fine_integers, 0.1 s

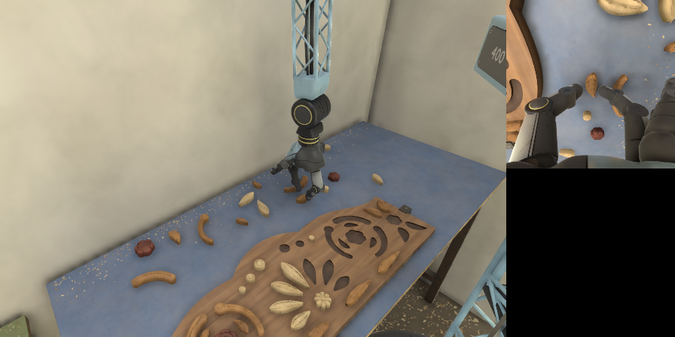R 428 -354 49, 1 -1 -100, 71 -70 2, 26, tips 0 -26 176, 30 125 157, 0 24 178, -30 125 157. Base. Camera 404 424 661, 20 -80 -56, -98 -21 -4
42837,-35428,4850,28836,12022,99,2647,0,-2622,17593,3034,12458,15709,0,2355,17789,-3035,12452,15695,0,0,0

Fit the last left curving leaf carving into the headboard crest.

42964,-35512,3835,28889,11897,97,3222,0,-2923,17593,3034,12470,15739,0,2642,17788,-3034,12397,15760,7,0,4
